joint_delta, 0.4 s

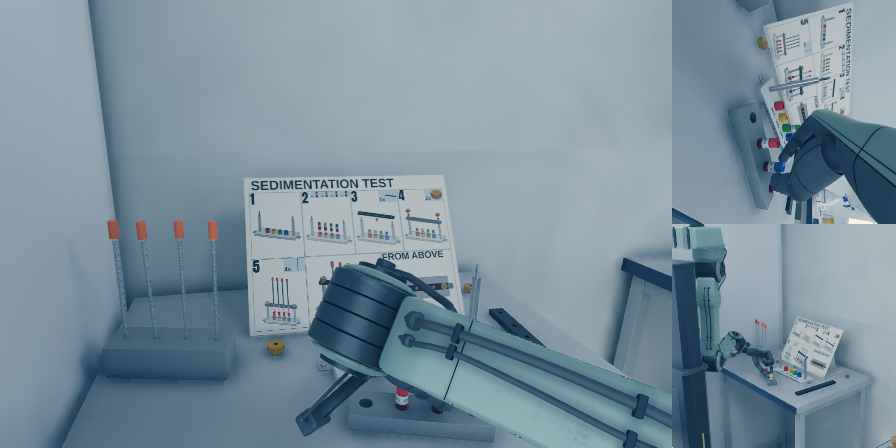R joints -32 -14 109 -56 -88 31, 424 -12 57, -9 -64 -76, 97 -23 8, 8, tips 20 36 149, 21 75 150, 8 52 89, -13 49 79. Torso joints 789. Base. Camera 57 292 394, 88 -39 -27, -40 -92 2

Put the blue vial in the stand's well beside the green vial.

R501500497501503502492t500505500i501493500m500500500r500500499 B500500500
